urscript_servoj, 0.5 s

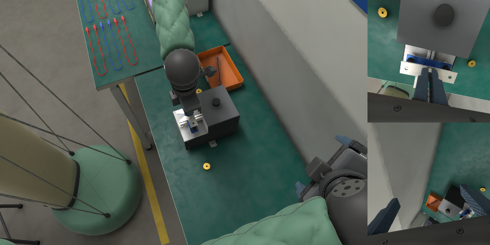R joints 38 29 -18 88 66 -91 66, 898 -269 329, 22 56 -80, -61 -56 -56, 110. L joints 71 28 -101 106 -113 76 -81, 639 -11 147, 0 0 -100, 28 -96 0, 5. Torso joints 917. Base. Camera 666 -416 836, -6 47 -88, 99 -6 -10
servoj([0.6601, 0.4985, -0.3095, 1.5395, 1.1477, -1.5955, 1.1518]) # right
rq_move(0) # right
servoj([1.2326, 0.4881, -1.7662, 1.8583, -1.9798, 1.3296, -1.4070]) # left
rq_move(243) # left
set_torso([0.917])
set_base([0.000, 0.000, 0.0000])

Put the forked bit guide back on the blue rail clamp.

servoj([1.2207, 0.4850, -1.7728, 1.8454, -1.9917, 1.3181, -1.4107]) # left
rq_move(255) # left
set_base([0.000, 0.000, -0.0001])
